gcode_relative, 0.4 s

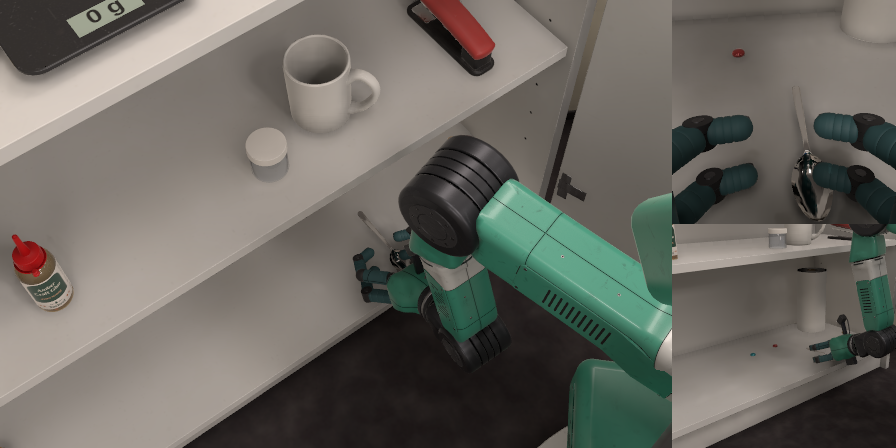R 397 444 129, 69 59 -43, 65 -76 0, 36, tips 18 -26 130, 18 26 131, -18 27 130, -18 -26 131. Camera -289 336 1359, 50 13 -85, 17 -98 -5

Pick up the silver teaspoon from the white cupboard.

G91 G1 X0.4 Y0.8 Z-0.8 A0.0 B0.0 C0.0 S36.7
